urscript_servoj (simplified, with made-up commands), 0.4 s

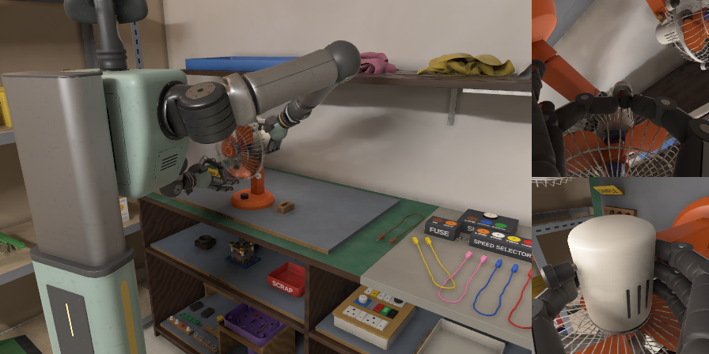R joints -66 138 48 97 -7 28 -93, 631 -74 1021, 20 78 -59, -13 -58 -80, 67, tips 0 -47 144, 23 37 146, 0 37 146, -23 38 146. L joints 94 5 -145 116 -44 -108 52, 556 45 927, 97 -23 0, 16 69 71, 9, tips 0 18 130, 23 -78 145, 0 -9 127, -23 -78 145. Torso joints 710. Base. Camera -673 -732 1369, 85 41 -31, 43 -90 -2
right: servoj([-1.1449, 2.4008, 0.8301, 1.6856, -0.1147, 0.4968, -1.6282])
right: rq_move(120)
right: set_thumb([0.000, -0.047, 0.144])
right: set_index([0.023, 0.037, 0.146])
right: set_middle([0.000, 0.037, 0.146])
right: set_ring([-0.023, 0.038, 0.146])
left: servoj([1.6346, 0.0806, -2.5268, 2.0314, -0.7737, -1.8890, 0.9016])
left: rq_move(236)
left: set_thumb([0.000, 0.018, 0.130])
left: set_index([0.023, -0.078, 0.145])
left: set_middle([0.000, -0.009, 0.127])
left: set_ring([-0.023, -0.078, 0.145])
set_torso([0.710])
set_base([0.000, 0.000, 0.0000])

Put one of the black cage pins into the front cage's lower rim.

right: servoj([-1.1514, 2.4084, 0.8251, 1.6839, -0.1123, 0.5020, -1.6449])
right: rq_move(151)
right: set_thumb([0.000, 0.001, 0.130])
right: set_index([0.023, 0.012, 0.140])
right: set_middle([0.000, 0.012, 0.141])
right: set_ring([-0.023, 0.013, 0.140])
left: servoj([1.6378, 0.0680, -2.5256, 2.0117, -0.7763, -1.8704, 0.9097])
left: rq_move(255)
left: set_thumb([0.000, 0.002, 0.120])
left: set_middle([0.000, 0.011, 0.115])
set_base([0.000, 0.000, 0.0002])
